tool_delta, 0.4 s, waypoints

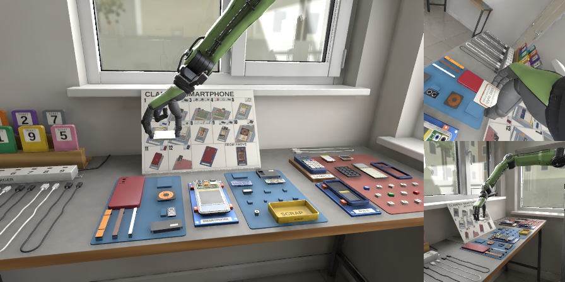R -135 207 677, 0 100 0, -99 0 -16, 56, tips 15 10 125, 24 80 125, 7 80 126, -10 42 56. Base. Camera 375, 1 32 95, 100 -2 0

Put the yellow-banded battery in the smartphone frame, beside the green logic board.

R582412591500500499485t500512499i499494499m500494499r500500501 B500500500
